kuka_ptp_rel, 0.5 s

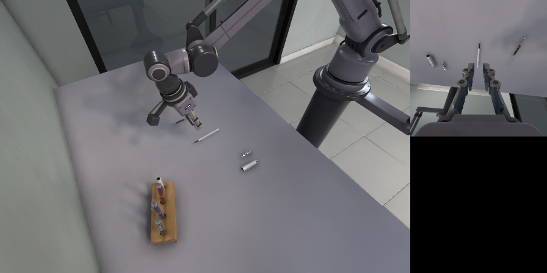R joints 14 50 127 -4 110 -21, 473 -131 95, -35 1 -94, 11 -99 -5, 20. Camera 675 265 585, -32 -53 -78, -85 52 -1

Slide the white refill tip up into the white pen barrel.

PTP_REL {A1 -0.74, A2 1.01, A3 1.50, A4 -1.50, A5 0.68, A6 2.62}
